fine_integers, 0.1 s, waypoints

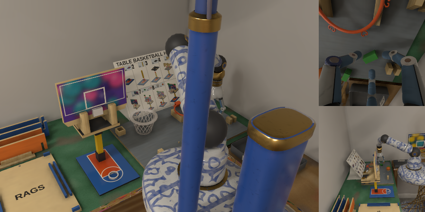R 434 -371 875, -1 0 -100, -32 -95 0, 54, tips 0 -35 147, 30 18 146, -30 18 146. Base. Camera -461 493 1657, 72 -45 -53, -52 -85 1
43443,-37056,87495,-30980,5058,245,5412,0,-3513,14673,3026,1755,14643,-3026,1774,14632,0,0,0

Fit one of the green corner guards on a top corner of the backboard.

43522,-36972,87368,-31022,4903,189,5402,0,-3521,14671,2991,1798,14636,-3030,1784,14626,-46,-12,5
